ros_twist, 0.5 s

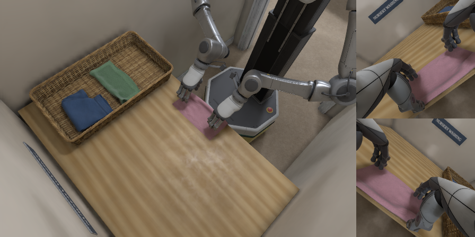R 577 33 46, -1 2 -100, 98 20 0, 66, tips 12 9 134, 25 91 135, 6 92 135, -11 93 132. L 556 202 46, 0 -2 -100, -100 -6 0, 66, tips 12 -10 134, 25 -92 135, 7 -92 135, -12 -92 131. Base. Camera 1070 496 1089, -31 -34 -89, -80 60 6

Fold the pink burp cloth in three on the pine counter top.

right_twist: {linear: {x: 0.016, y: 0.002, z: -0.009}, angular: {x: 0.00, y: 0.00, z: 0.00}}
right_gripper: {position: 0.066}
right_thumb: {thumb_x: 0.000, thumb_y: 0.000, thumb_z: 0.000}
right_index: {index_x: 0.000, index_y: 0.000, index_z: 0.000}
right_middle: {middle_x: 0.000, middle_y: 0.000, middle_z: 0.000}
right_ring: {ring_x: 0.000, ring_y: 0.000, ring_z: 0.000}
left_twist: {linear: {x: 0.016, y: 0.002, z: -0.010}, angular: {x: 0.00, y: 0.00, z: 0.00}}
left_gripper: {position: 0.065}
left_thumb: {thumb_x: 0.000, thumb_y: 0.000, thumb_z: 0.000}
left_index: {index_x: 0.000, index_y: 0.000, index_z: 0.000}
left_middle: {middle_x: 0.000, middle_y: 0.000, middle_z: 0.000}
left_ring: {ring_x: 0.000, ring_y: 0.000, ring_z: 0.000}
cmd_vel: {linear: {x: 0.000, y: 0.000}, angular: {z: 0.000}}
